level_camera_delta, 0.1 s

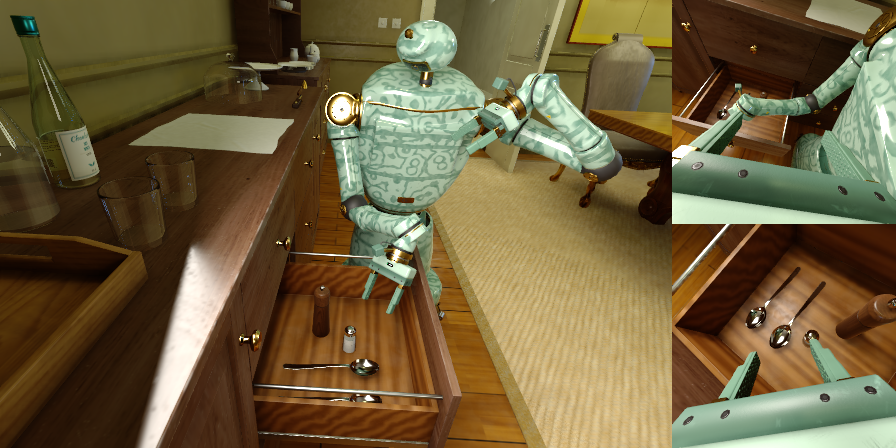R 140 632 706, -35 85 -39, -74 1 68, 70. L 345 247 901, -77 64 -2, -2 1 100, 110. Camera 833, 2 49 87, 100 -4 0

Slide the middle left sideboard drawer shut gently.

R533456494502481500500 L500500500
